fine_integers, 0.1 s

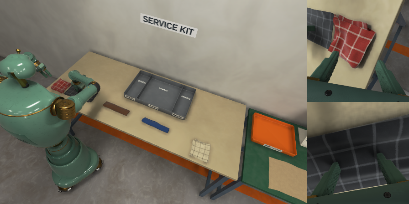R 453 41 21, -1 -1 -100, 1 -100 1, 70. L 443 358 104, 0 -54 -84, 0 84 -54, 70. Base. Camera -358 -900 1287, 60 17 -78, 35 -93 7
45261,4072,2130,31330,109,-85,7032,44315,35791,10414,-78,-30162,8765,7046,0,0,0

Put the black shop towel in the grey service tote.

45238,4119,1588,31344,110,-52,7032,44314,35782,10411,-50,-30153,8745,7046,20,-1,0
